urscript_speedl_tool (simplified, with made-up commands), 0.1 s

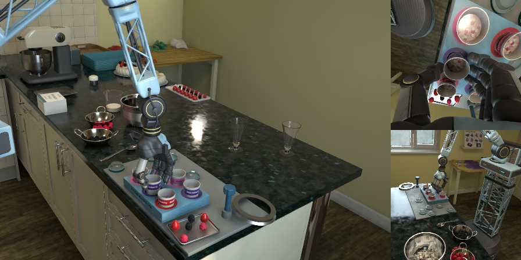R -111 680 1100, 2 100 2, 59 -3 81, 53, tips 0 -38 176, 30 34 178, 0 39 178, -30 34 178. Camera 782, 2 41 91, 100 -5 0

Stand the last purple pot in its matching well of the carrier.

speedl(in_tool([0.000, 0.000, 0.036, 0.00, 0.00, 0.00]), a=5)
rq_move(172)
set_thumb([0.000, 0.000, 0.000])
set_index([0.000, 0.000, 0.000])
set_middle([0.000, 0.000, 0.000])
set_ring([0.000, 0.000, 0.000])
